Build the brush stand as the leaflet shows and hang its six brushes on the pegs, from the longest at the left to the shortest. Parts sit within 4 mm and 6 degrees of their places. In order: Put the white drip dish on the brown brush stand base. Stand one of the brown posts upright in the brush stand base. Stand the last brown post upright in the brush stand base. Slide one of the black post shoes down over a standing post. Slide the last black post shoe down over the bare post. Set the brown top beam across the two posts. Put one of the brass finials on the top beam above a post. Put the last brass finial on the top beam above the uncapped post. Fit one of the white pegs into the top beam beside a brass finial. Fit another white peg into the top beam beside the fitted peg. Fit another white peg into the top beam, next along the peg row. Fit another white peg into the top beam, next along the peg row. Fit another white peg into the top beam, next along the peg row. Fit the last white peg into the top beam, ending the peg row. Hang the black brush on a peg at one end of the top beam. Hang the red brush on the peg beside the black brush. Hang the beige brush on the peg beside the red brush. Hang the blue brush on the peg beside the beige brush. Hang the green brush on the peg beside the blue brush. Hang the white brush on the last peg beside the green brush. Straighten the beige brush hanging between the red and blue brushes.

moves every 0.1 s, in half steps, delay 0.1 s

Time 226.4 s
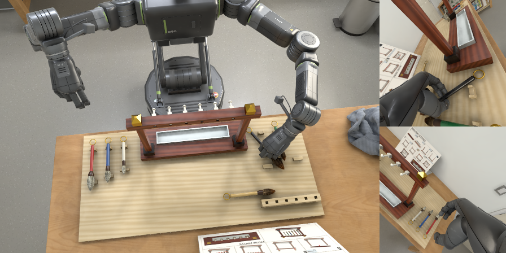C566 R417692361500600500527500404040t515519624i524575625m506574625r490540566l479539559e370698425 L572767342503600495582500557010t516465624i522439624m505439623r490460566l478461560e605726431

Lt501489496m499505497
Lt501488496i500506498m499505497
hold
Lm500505497
hold
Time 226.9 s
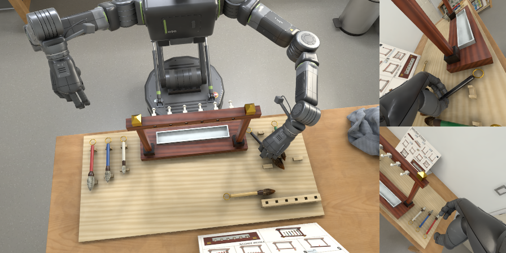C566 R417692361500600500527500404040t515519624i524575625m506574625r490540566l479539559e370698425 L572767342503600495582500557007t516463623i522441624m503441622r490460566l478461560e605726431

hold
L499490502
L499480504
L499462508494498504500
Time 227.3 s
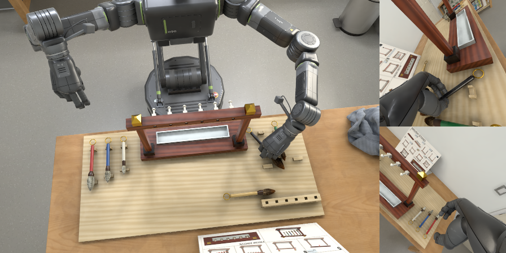C566 R417692361500600500527500404040t515519624i524575625m506574625r490540566l479539559e370698425 L572767342503600495582500557007t516463623i522441624m504441622r490460566l478461560e605726431

L501448517488494511500
L499434527477486520500
L497428539469480530500
L491430547461474540500
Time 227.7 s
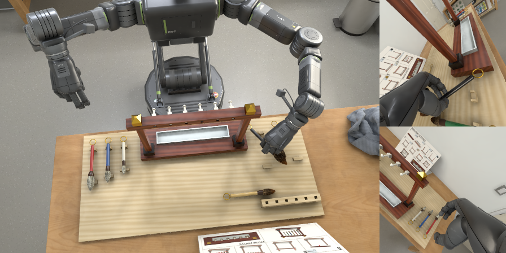C566 R417693361500600500527500404040t515519624i524575625m506574625r490540566l479539559e370698425 L572758344498599488579509560007t516463623i522441624m504441622r490460566l478461560e610725437

L488436549461472546500e554510611
L482448547462472551500e542510607
L480454542465474556500e532510599
L475462538467474556500
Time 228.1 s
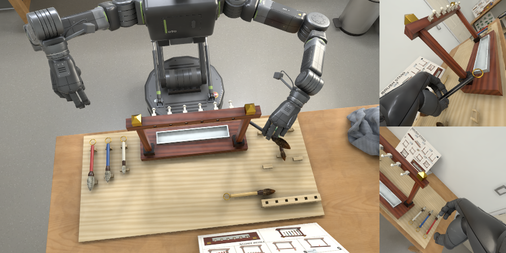C566 R417692361500600500527500404040t515519624i524575625m506574625r490540566l479539559e370698425 L569746352476589461560545566007t516463623i522441624m504441622r490460566l478461560e620727457

L475466536470476558500
L475470532475478555500
L477476526481478551500
L475480523483478551500
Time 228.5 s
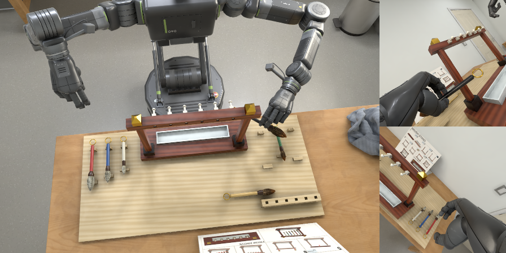C566 R417692361500600500527500404040t515519624i524575625m506574625r490540566l479539559e370698425 L563738358455566440527575561007t516463623i522441624m504441622r490460566l478461560e624729472

L471480524484476556500
L466480525484474560500
L462478525487472563500
L461480523489470564500
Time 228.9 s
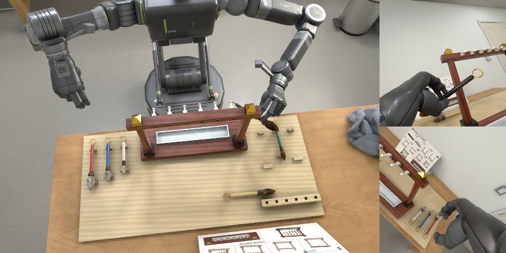C566 R417692361500600500527500404040t515519624i524575625m506574625r490540566l479539559e370698425 L558734362446540426488583554007t516463623i522441624m504441621r490460566l478461560e623737476

L461484521491470565500
L460486518494468563500
L456490517498466563500
L453490516501464561500
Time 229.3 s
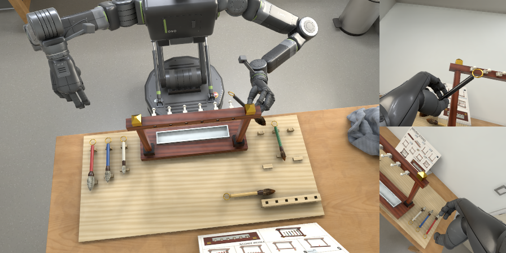C566 R417692361500600500527500404040t515519624i524575625m506574625r490540566l479539559e370697425 L551730366451513414444571542007t516463623i522441624m504441621r490460566l478461560e618751469

L449490513501462559500
L449490508502458558500
L444492503504456556500e324592389
L442496498505456554500
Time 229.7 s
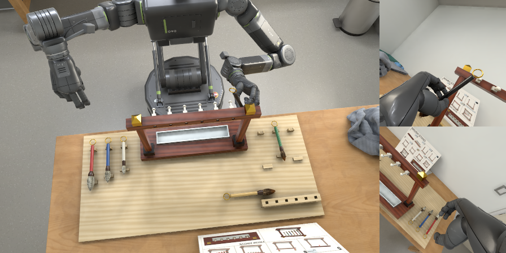C566 R417692361500600500527500404040t515519624i524575625m506574625r490540566l479539559e370697425 L543728368473498404412542524007t516463623i522441624m504441621r490460566l478461560e596774452

L438500490506458551500e305544414
L441502487507462542500
L452504486506472532500
L470502490504482518500
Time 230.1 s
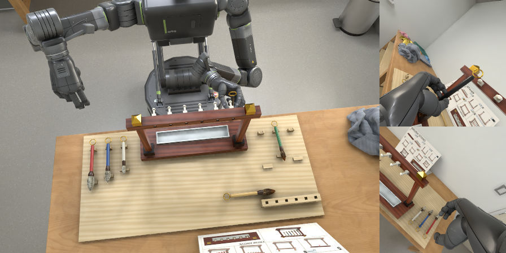C566 R416693361500600500527500404040t515519624i524575625m506574625r490540566l479539559e370698424 L533729366501498400400509499007t516463623i522441624m504441621r490460566l478461560e560784436

L487502496501490509500
hold
hold
hold
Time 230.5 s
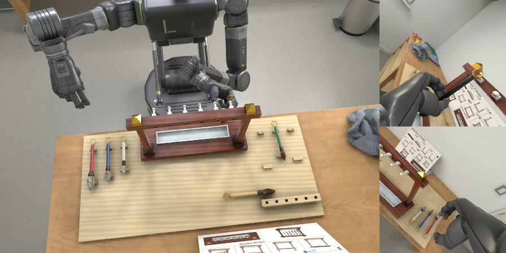C566 R417693361500600500527500404040t515519624i524575625m506574625r490540566l479539559e370697424 L529730365510500401401500490007t516463623i522441624m504441621r490460566l478461560e550783433

L505500497497510497500
L508502494496518494500
L511502487496514494500
L506500481
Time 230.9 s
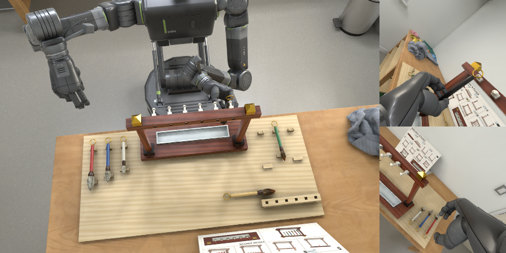C566 R416693361500600500527500404040t515519624i524575625m506574625r490540566l479539559e370697424 L529730364505499400400502495007t516463623i522441624m504441621r490460566l478461560e554784434

L504500476
L504500476
L504502482
L503504491
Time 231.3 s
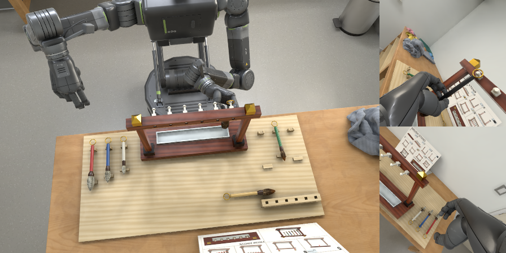C566 R416693361500600500527500404040t515519624i524575625m506574625r490540566l479539559e370698424 L530730359502498400400503498007t516463623i522441624m504441621r490460566l478461560e555784434

L503504497
L502504501
hold
hold
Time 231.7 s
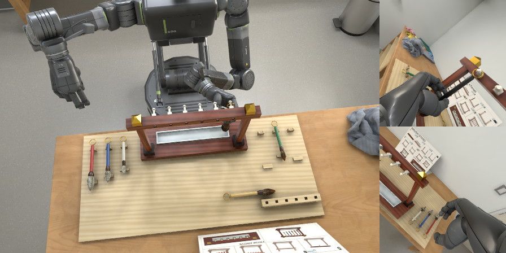C566 R416693361500600500527500404040t515519624i524575625m506574625r490540566l479539559e370698424 L530731358502498400400503498007t516463623i522441624m504441621r490460566l478461560e555784434

hold
Lt501492497i500504498m500503498
L501500503t500497499i500501499m500501499
L501498503t500501500i500499500m500499500
Lt500501500i500499500m500499500
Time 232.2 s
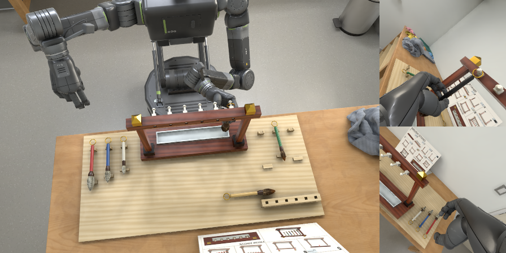C566 R416693361500600500527500404040t515519624i524575625m506574625r490540566l479539559e370698424 L530732358502498400400503498008t516463623i523440624m503441621r490460566l478461560e555784434

Lt500502500i500498500m500498500
L501498503i500498500m500498500
L501498509t500501500
L501498517t500504501i500499501m501498502
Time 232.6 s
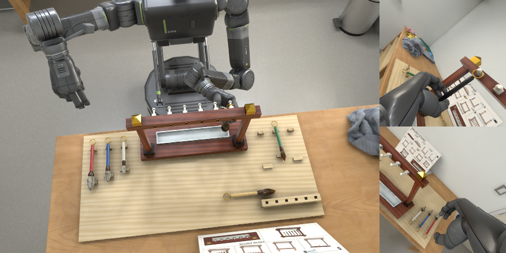C566 R416693361500600500527500404040t515519624i524575625m506574625r490540566l479539559e370698424 L530732358502498400400503498012t516465623i523438624m503439621r490460566l478461560e555784434

L500498532t500505501i501498501m502498503e508504507
L501498540501502498500t499506501i501498501m502498503
L504500546499506491500i501498501m502498502
L507504542498512480500
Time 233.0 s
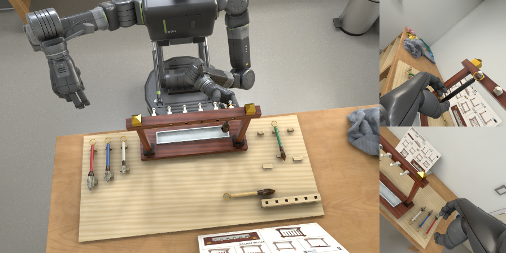C566 R416692361500600500527500404040t515519624i524575625m506574625r490540566l479539559e370697424 L530732363502498400400504498019t516470624i523436625m505436624r490460566l478461560e556785436

L514508534496520463500i500499500
L524508523496528450500m500499500
L532512513497532440500e659460561
L538510506496534435500
